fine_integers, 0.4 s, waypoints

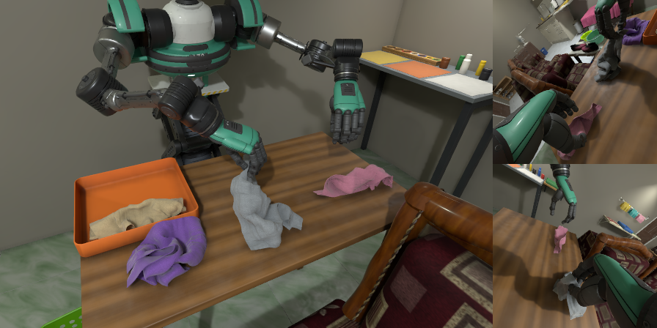R 643 -76 154, -5 16 -99, 45 88 12, 0, tips 16 44 122, 21 59 124, 4 58 124, -13 55 122, -28 57 109. L 618 206 156, -1 0 -100, -86 50 1, 44, tips 15 -17 124, 21 -77 125, 4 -77 125, -13 -78 122, -28 -79 110. Base. Camera 1140 -333 541, -73 38 -56, 46 89 1
64269,-7578,15379,-7042,-29614,-2168,0,1579,4353,12194,2089,5861,12436,395,5812,12425,-1252,5498,12165,-2777,5688,10919,61806,20618,15629,15607,-27171,-55,4449,1498,-1715,12414,2091,-7657,12520,373,-7672,12524,-1281,-7755,12196,-2800,-7942,10969,0,0,0

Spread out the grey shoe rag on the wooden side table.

62488,-7587,19052,-8881,-27594,-3649,25,1587,4831,12006,2070,5452,12311,403,5720,12401,-1254,5577,12166,-2770,5684,10921,61795,20626,15638,15573,-27180,-46,4480,1501,-1737,12415,2086,-7601,12518,409,-7611,12519,-1278,-7773,12199,-2794,-7960,10967,4,-2,-1
